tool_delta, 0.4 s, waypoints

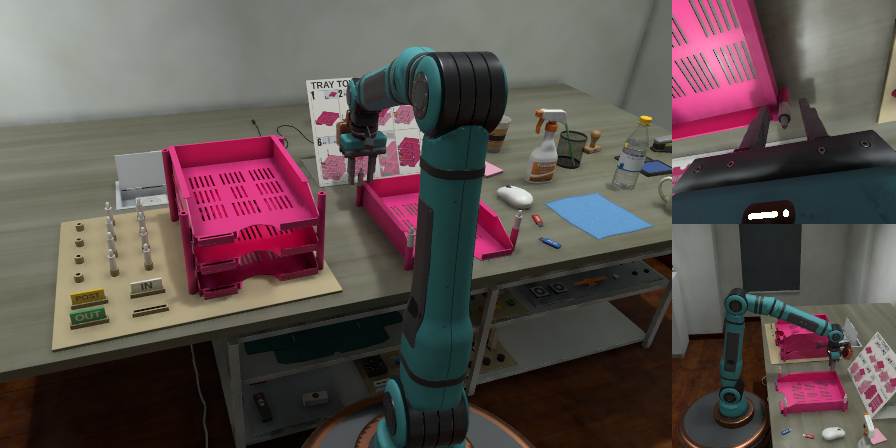R 91 651 1306, 0 100 0, -94 0 -33, 42. Camera 734, 2 52 85, 100 -4 0

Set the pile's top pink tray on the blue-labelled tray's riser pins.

R505524419500500500508
